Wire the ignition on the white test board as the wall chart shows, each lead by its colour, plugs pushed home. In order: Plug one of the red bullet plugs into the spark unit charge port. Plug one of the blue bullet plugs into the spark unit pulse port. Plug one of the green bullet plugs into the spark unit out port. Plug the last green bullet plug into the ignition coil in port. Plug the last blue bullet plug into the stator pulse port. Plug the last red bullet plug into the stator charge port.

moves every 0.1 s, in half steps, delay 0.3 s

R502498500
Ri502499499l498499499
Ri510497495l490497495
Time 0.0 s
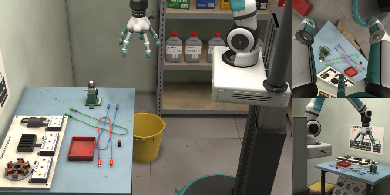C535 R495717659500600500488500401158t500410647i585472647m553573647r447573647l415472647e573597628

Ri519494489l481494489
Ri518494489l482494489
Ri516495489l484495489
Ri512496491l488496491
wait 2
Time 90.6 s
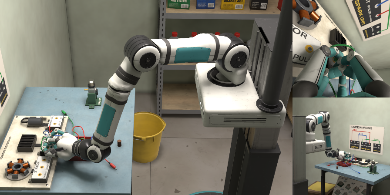C535 R406772555411523540538488592009t500495637i484505615m507515633r494516636l520508590e502664548

R510524508
R510524508
R510522508
R510514506
R510506506
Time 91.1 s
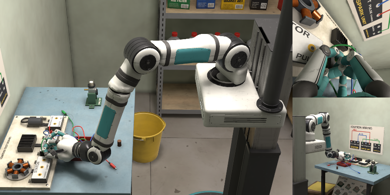C535 R406773555411523540539488591010t500495637i484505615m509514634r495516636l520508590e501666548

R510498506
R510494506
R510494506
hold
hold
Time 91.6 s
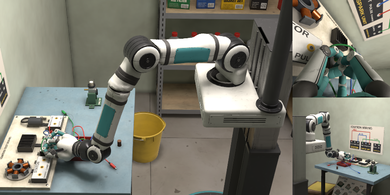C535 R406772555412524540538487592009t500494637i484505615m507514633r494515636l520508590e502664548

Rt500504494m503503499r497503499
Rt500490502m505504499r495504499
Rt500490502m511507506r491507504
Rt500490502m511507506r492507506
Rt500492500i495502489m504502504r498501503
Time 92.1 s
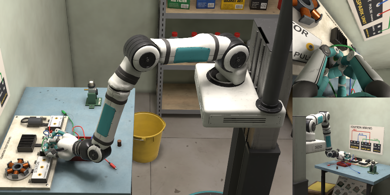C535 R407772556412524540538487592013t500493636i484505615m508516632r491516635l520508590e502663548

Rt500497501m500501503r501498502
Rt500500501m498500502r503495501
Ri494502489m499501503r503494501
Rt500501502i494502489m500502503r502494501
Rt500500502r499497502
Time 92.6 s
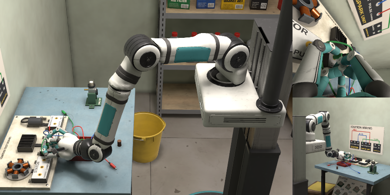C535 R407772556412524541539487591030t500482639i485505614m516522640r487520641l520508589e502663548

Rr495503504
Rt500498502r491509505
R506498500t500499501r492508503
R530496490t500501498r494506501
R558490478t500501498r495504499
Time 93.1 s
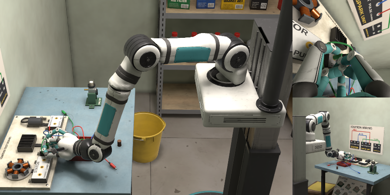C535 R407772556412524540538487591029t500483641i485505614m516524643r488518644l520508589e502663548

R580472466m500499501r499501499
R586452464496498498500t500501499m499498502r502498501
R560432480484494490500t500495505m499497502r504496501
R526416500472492484500t500494507m499498502r504495501
R506410516466492482500m500499502r502497501
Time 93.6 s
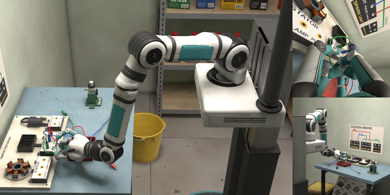C535 R423766548412526539537488592034t500484640i485505614m516523644r482524644l520508589e508653541

R496412534460496478500t500498502
R492418546456498478500
R496448534470500486500
R500482514490500494500
hold
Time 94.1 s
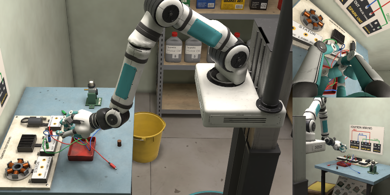C535 R425744553416551521532514594033t500478647i485505614m516521646r485520646l520508589e521621558

hold
hold
hold
R502498506
R504498506
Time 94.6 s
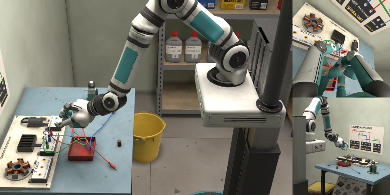C535 R425742554418554518532517593033t500478646i485505614m516521646r485520646l520508589e523618561

R504498506
hold
hold
R490486546478504484500t500495501i499501499m504505501r502498497l496498514
R480474592458506468500t500482495i543486535m508511495r505494486l456485557
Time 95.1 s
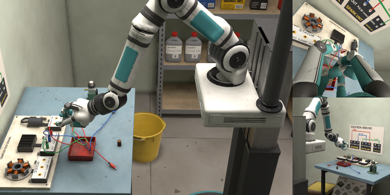C535 R425742555418554519532518593033t500478646i485505614m516521646r485520646l520508589e523618561

R477476616454508460500t500487491i604467531m505507491l392464556
R479490610460510458500t500496488i622462504m501501488l369456527
R484494570472506470500t500504490m497496490
R496498534486502484500t500508495m495493495
R502504524496502490500t500507498m494492498
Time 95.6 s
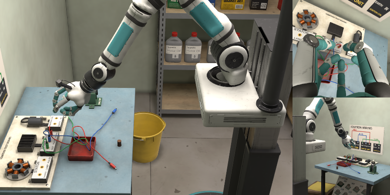C535 R420739576436577503546535582041t500465638i569478653m520528638r491513633l436480653e527611580

R502504526498502492500m494492499
R500502524498502492500t500502499m496495499
R500502522496502492500t500504499m497496499l499500499
R498500522496502492500t500506499m497496500
R498500522496502492500
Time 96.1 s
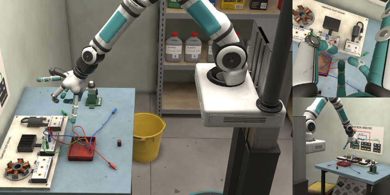C535 R419739583445584497551536578027t500474633i613464629m513518633r490514632l388463630e525612584

R498500520496502492500t500505500
R498500522496502492500t500501499m499499499r500499499
R498498522494502492500t500504497i498500502m498497497r502496497l504501503
R498498520494502492500t500502500i500499500m500500501r499500500l499500500
R490500542494504482500t500502500i499500500m499498500r501499500l501500501
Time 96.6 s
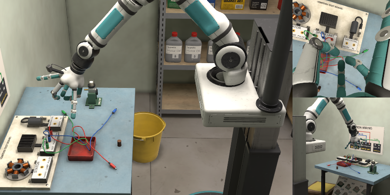C535 R418739589452588495555535576019t500481632i613464629m510514632r490513632l387463629e524614587

R482502580492506466500t500503499i497501503m498497498r502498499l504501503
R477502608494510458500t500500501i502500498m501501500r499502501l499500499
R477500614498512460500
R479500606502514466500t500498502i504499496
R482502588506512476500
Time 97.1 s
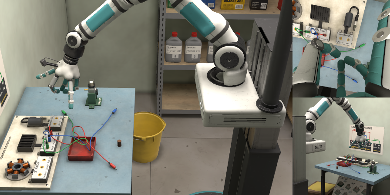C535 R414740605474596491566525571013t500485630i609464633m508511631r492511631l391464632e516622596

R488502566506510486500i503499497
R496498532i502499498
R502498508i504499496
R502498498500500500500i503499497
hold
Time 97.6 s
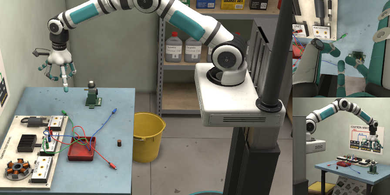C535 R410740626493600494576509564018t500483632i610464631m510514632r490514632l388464629e507637604

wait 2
R504498500
R504498498
R502498496
R502498496
hold
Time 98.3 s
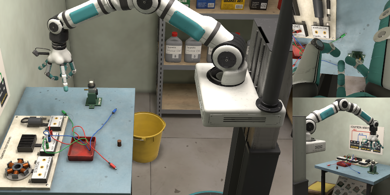C535 R411740626493600494576509564018t500483632i611464631m510514632r490514632l387464629e507637604

hold
Rl501500500
Rl510503508
Rl513504510
Rl513504509
Rl513504508
Rl514504508
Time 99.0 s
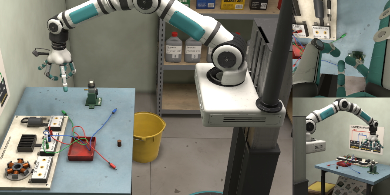C535 R410740626493600494576509564018t500483632i611464631m510514632r490514632l394466635e507637604

Rl514505507
Rl514505506
Rl514505505
Rl515505504
Rl515505504
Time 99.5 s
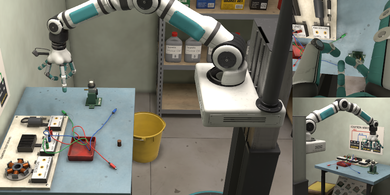C535 R410740626493600494576509564018t500483632i611464631m510514632r490514632l415472646e507637604

Rl515505503
Ri504498495l515505502
Ri499500501l515505501
Ri488504510l515505500
Rl515505500
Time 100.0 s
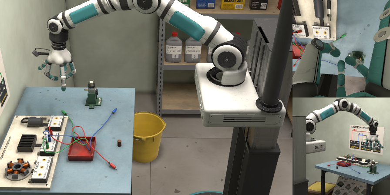C535 R410740626493600494576509564018t500483632i612464630m510514632r490514632l434479651e507637604

Ri487504510l515505499
Ri487504509l515505498
Ri486504508l514504497
Ri486505507l514504497
Ri486505507l514504496
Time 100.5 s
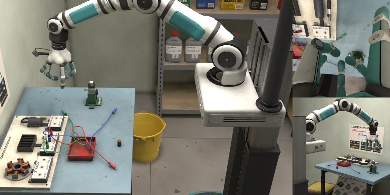C535 R410740626493600494576509564018t500483632i597468642m510514632r490514632l459487651e507637604

Ri485505506l513504495
Ri485505505l513504495
Ri485505504l513504494
Ri485505503l512504493
R504504500i485505502l512504493
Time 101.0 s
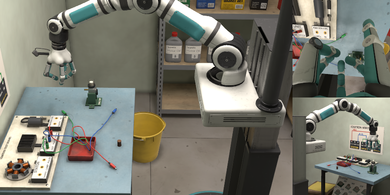C535 R410740626493600494576509564018t500483633i578475652m510514632r490514632l477492646e507637604

R504526500i485505502l511504492
R502554500i485505501l511504492
R502582502i485505500l511504491
R504598502i485505499l510503491
R504588502i485505498l510503490
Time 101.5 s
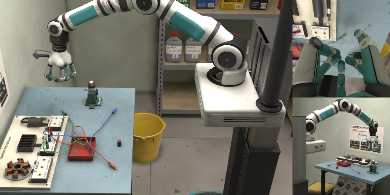C535 R410746626493600494576509564018t500483632i553483656m510514632r490514632l496499634e505640605

R504564500i485505498l509503490
R504532500i485505497l508503489
R504508500i485505496l508503489
Ri486505495l507503489
Ri486505495l507502489
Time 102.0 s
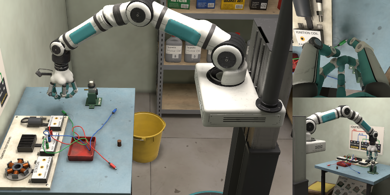C535 R410766626494600494577509564019t500483632i531490654m510514633r490514632l510503620e501651606

R502502500i486504494l506502488
R502518500i487504493l504501490
R500534500i487504493l502501492
R500548500i488504492l501501493
R502556500i488504491l500500494
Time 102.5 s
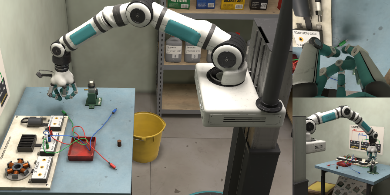C535 R410768626493600494576509564019t500483632i510497646m510514632r490514632l520506604e500652606

R502554500i488504491l500500495
R502546500i489504490l499500495
R504536500i490503490
R504526500i490504489l500500498
R502518500i491504489
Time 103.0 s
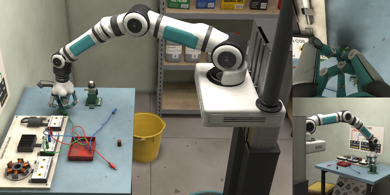C535 R410782626494600494577509564019t500483632i493502634m510514632r489514632l520507595e497663607

R502512500i494503491
R502506500i495503492
R504506500i493504489
Ri492504488
hold
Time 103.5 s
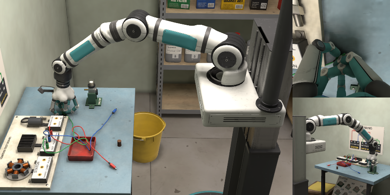C535 R410787626493600494576509564020t500483633i484505623m510514632r490515633l520507592e497667607

Ri494502491
Ri496502492
Rt500508502m496495501r503495501
Rt500509504
Rt500514496i495501491r503495501
R504504500500498500500t500518487m496495500r503495500
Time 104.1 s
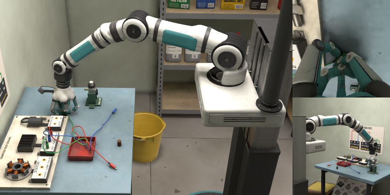C535 R410788626493600494576509564019t500483633i484505620m510514632r490514632l520508591e497667607

R506506500t500518487m495492495r505492495
Rt500518487i495502491m495490492r506491492
Rt500518487i495502491m495490491r505490491
Ri495502491
Ri495502490
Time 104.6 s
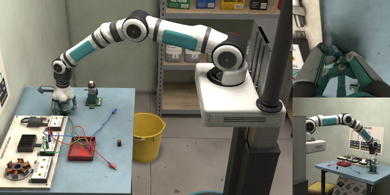C535 R409787626493600495576509565010t500491635i484505618m507513635r492513635l520508590e497667607

Rt500518486r504489492
Ri495502490m496489492
hold
hold
R508500502
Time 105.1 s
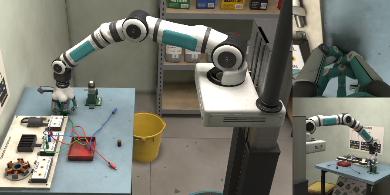C535 R409787626493600495576509565010t500493635i484505616m507514634r492514634l520508590e497667607

R508492502
R506484500
R502476500
R502472500
R504472500
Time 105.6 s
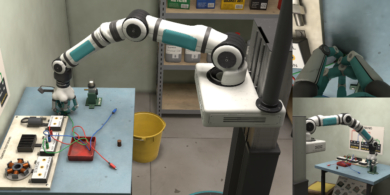C535 R410786626493600494576509564010t500494636i485505615m507515634r492515634l521508589e497665607

R504482500
hold
hold
hold
R508482502500506500500
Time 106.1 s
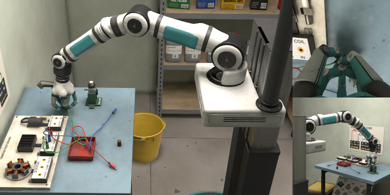C535 R410780626493600494576509564011t500495636i485505615m507516635r492515635l521508589e498661607

R516470504500514500500
R528472508500532500500
R538486510500548498500
R538502512500554498500
R534516512502554500500
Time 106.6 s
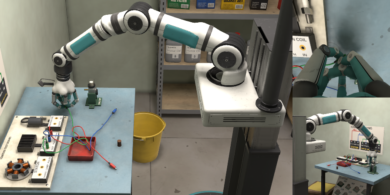C535 R411777627493600495579509560011t500495636i485505615m507516635r492516635l521508589e499658607

R526530508502552500500
R518538504500546502500
R510540502500528502500
R506534502500510500500
R504520500500502500500
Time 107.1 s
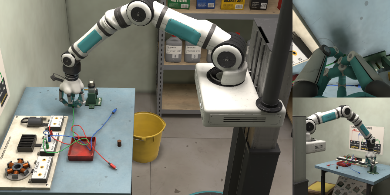C535 R420781630492600499599508511011t500495636i485505615m507516635r492516635l521508589e501652608

hold
hold
hold
Rt500491501i494502489m504504499r496504499
Rt500490502m510508506r490508506
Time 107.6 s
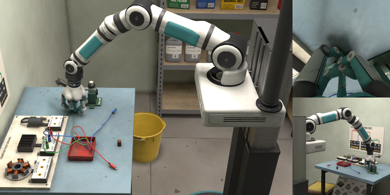C535 R421787630491600500600509502011t500495636i485505615m507516635r492516635l521508589e500655608

R502500500t500490502m512507506r489507506
Rt500489502m511504505r490504505
Rt500497502m509502504r492502504
Rt500502498m504500503r496500503
hold
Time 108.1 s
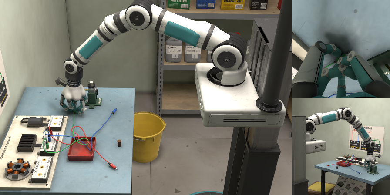C535 R421786630491600500600509502027t500483637i484505614m514519637r486519637l521508589e500655608

hold
hold
R502482500500494500500
R502458500502482500500
R502448500502462500500t500502500m495500502r505500502
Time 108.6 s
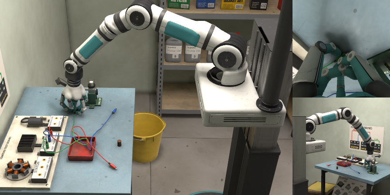C535 R421786630492600500600508502025t500485635i484505614m516518638r485518638l521508589e500655608

R504454498504446498500m493497501r507497501
R502462500504440498500t500501500
R500466500504438498500m496496501r503496501
R502468500504436496500t500500501
R502470500502436496500m499499502r500499502
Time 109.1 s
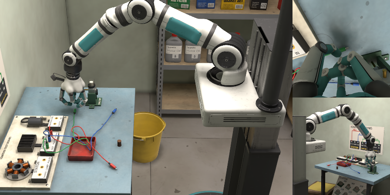C535 R421775630493600500591506540021t500487635i484505614m512517641r488517641l521508589e503647607

R502474500502438496500t500500501m501500503r500500503
R502474500502438496500t500499501m501501503r499501503
R502474500502438496500m502502503r499502503
R504476500502438496500t500499501m502502502r498502502
R502476500500438496500
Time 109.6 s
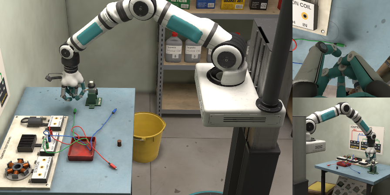C535 R421767630497600500552502586019t500487637i484505614m512516644r488516644l521508589e504644607

R502476500500438496500
R502476500500436496500t500499501
R502476500500436496500
R502476500498438496500t500499502
R502474500498438498500
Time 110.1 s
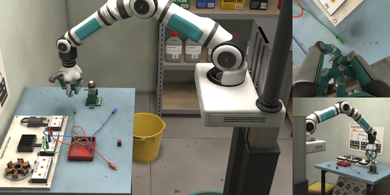C535 R421761630501600500494500600023t500486638i484505614m513518646r487518646l521508589e505642606

R502474500498438498500t500499502
R504476498498438496500t500499502
R504476500498438496500t500499502
R502474500498436496500
R502470500496436496500t500501498
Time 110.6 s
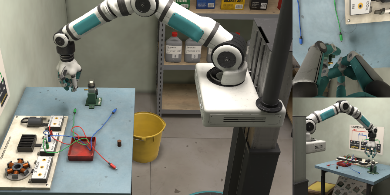C535 R421754630504600499438503578024t500484641i484505614m513518646r487518646l521508589e505641605

R502472500496442496500t500500498
R504482500498466498500
R502494500500488500500t500501498
hold
Rt500502498
